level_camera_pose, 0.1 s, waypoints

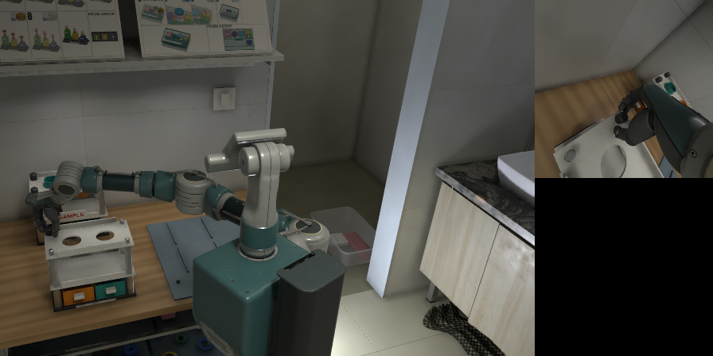R -548 887 1270, 1 100 -1, -81 1 59, 32, tips 14 23 124, 24 69 125, 9 70 125, -10 40 58, -22 40 54. Base. Camera 1092, 4 47 88, 100 -7 0
R363722567501600499419501559032t500500500i500500500m500500500r500500500l500500500 B500500500

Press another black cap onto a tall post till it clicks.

R363722568499600499419500559035t501498500i500503500m498502500r500500504l501499505
